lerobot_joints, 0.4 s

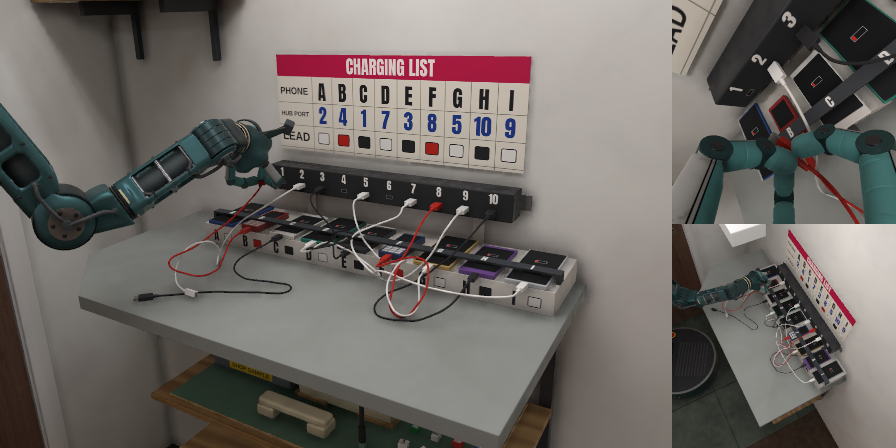R joints 2 19 97 60 -56 128, 627 131 167, 50 47 -73, -52 -51 -68, 9, tips 0 3 129, 14 8 136, -16 9 136. Torso joints 726. Base. Camera 145 -1018 491, 46 82 -33, 87 -50 -3
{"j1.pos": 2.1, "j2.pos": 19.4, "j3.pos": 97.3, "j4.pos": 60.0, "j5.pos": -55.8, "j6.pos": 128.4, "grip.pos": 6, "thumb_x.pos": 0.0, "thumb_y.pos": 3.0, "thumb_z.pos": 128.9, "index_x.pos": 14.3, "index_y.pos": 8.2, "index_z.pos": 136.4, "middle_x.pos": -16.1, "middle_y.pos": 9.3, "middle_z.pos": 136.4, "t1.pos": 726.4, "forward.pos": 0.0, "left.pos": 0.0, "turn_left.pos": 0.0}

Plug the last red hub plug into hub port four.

{"j1.pos": 6.4, "j2.pos": 28.1, "j3.pos": 80.8, "j4.pos": 64.0, "j5.pos": -47.4, "j6.pos": 121.9, "grip.pos": 0, "thumb_x.pos": 0.0, "thumb_y.pos": 3.0, "thumb_z.pos": 128.9, "index_x.pos": -3.0, "index_y.pos": -1.6, "index_z.pos": 122.3, "middle_x.pos": 1.2, "middle_y.pos": -0.9, "middle_z.pos": 122.3, "t1.pos": 726.4, "forward.pos": 0.0, "left.pos": 0.0, "turn_left.pos": 0.0}
